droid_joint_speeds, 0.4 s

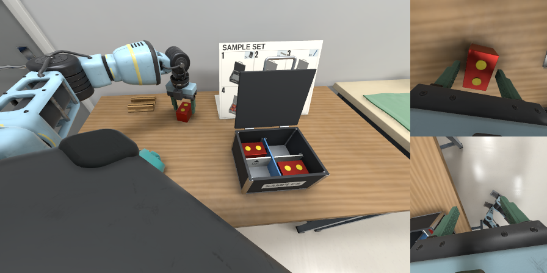R joints 141 64 -102 121 -76 93 -75, 418 -301 178, 0 0 -100, -76 -65 0, 85. L joints 112 61 -90 87 -92 85 44, 539 422 44, 0 -1 -100, 32 -95 1, 74. Torso joints 405. Base. Head 36 50. Camera 177 45 465, 52 38 -77, 59 -81 0

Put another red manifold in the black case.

[0.00, 0.00, 0.00, 0.00, 0.00, 0.00, 0.00, 0.22, 0.00, -0.01, -0.01, -0.01, -0.01, 0.02, 0.01, 0.69, 0.000, 0.000, 0.000, 0.000, 0.00, 0.00]
